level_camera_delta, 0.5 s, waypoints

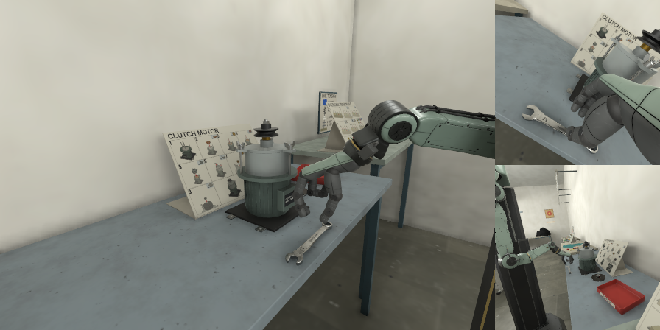R 154 258 526, -12 99 -5, -76 -6 65, 31, tips 19 31 148, 31 81 150, 8 81 150, -13 48 80. Base. Camera 337, -1 24 97, 100 4 0

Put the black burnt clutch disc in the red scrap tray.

R589492627503502494518t500492500i500509500m500509500r500501499 B500500500
